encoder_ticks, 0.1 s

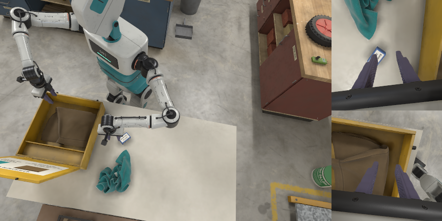R joints 112 34 -115 99 -73 75 -60, 469 -158 187, 0 0 -100, -88 -47 0, 42. L joints 93 62 -96 113 90 -86 86, 418 283 152, 1 -1 -100, 56 -83 1, 46. Torso joints 397. Base. Camera 586 634 1330, -39 -17 -90, -60 79 11
3325,2432,736,3171,1216,2906,1371,42,3109,2753,955,3336,3072,1070,3021,46,397,0,0,2048

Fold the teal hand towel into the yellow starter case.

3326,2432,736,3171,1216,2907,1371,42,3119,2773,920,3319,3067,1094,3072,46,397,0,0,2048
